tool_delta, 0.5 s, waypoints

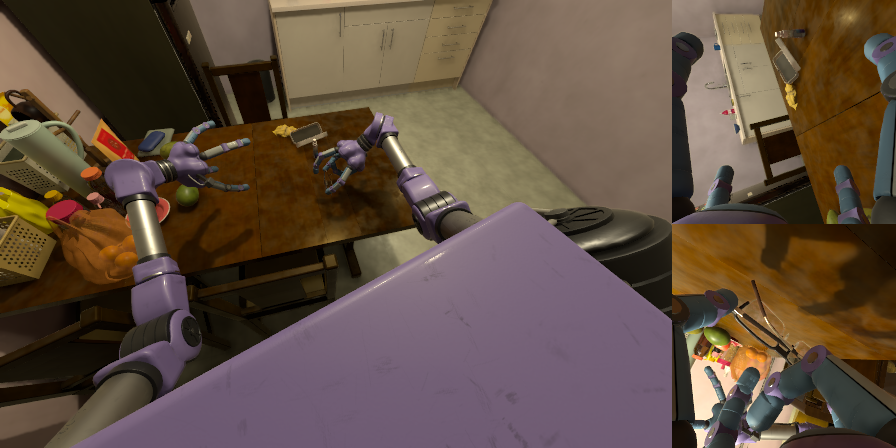R -32 671 659, -70 68 -22, 11 -21 -97, 134, tips 0 -74 180, -26 0 113, 0 80 181, -55 0 179. L -357 520 607, 51 40 76, 43 65 -63, 195, tips 0 110 179, 110 0 179, 0 -110 179, -110 0 179. Camera 757, 0 84 55, 100 0 0

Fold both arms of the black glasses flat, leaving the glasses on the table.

R560502508505504472485t500513499i500500500m500481500r500500500 L500500500i499500500m500500500
